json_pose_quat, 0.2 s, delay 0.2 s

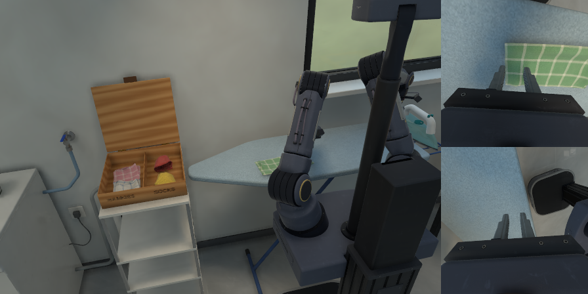R 375 -365 1042, 0 9 -100, -97 24 2, 22. L 455 -41 932, 0 3 -100, -5 100 3, 36. Base. Camera -673 525 1745, 84 -13 -53, -19 -98 -7
{"right": {"position": [0.375, -0.365, 1.042], "rotation": [0.027, -0.615, 0.787, 0.036], "gripper": 0.022}, "left": {"position": [0.455, -0.041, 0.932], "rotation": [0.001, -0.025, 1.000, 0.014], "gripper": 0.036}, "base": [0.000, 0.000, 0.000]}

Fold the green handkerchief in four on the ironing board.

{"right": {"position": [0.375, -0.364, 1.042]}, "left": {"position": [0.458, -0.044, 0.922], "rotation": [0.000, -0.032, 0.999, 0.012]}}
